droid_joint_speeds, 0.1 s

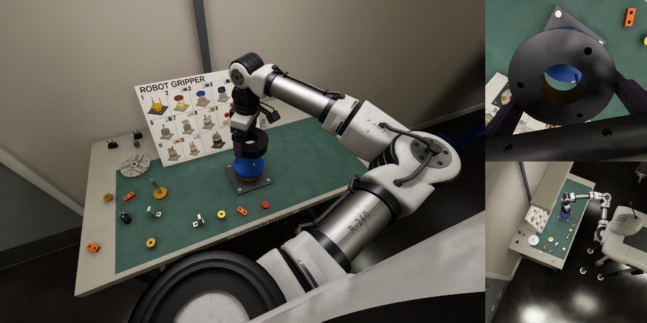R joints 81 98 -83 111 100 -94 164, 656 -196 1026, 0 0 -100, -72 69 0, 109. Torso joints 687. Base. Head -21 51. Camera 241 -27 1472, 59 -22 -78, -36 -93 0

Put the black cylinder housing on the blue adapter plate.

[0.02, -0.01, -0.05, 0.07, -0.03, 0.05, 0.04, 0.36, 0.003, 0.000, 0.000, 0.00, 0.00, 0.00]
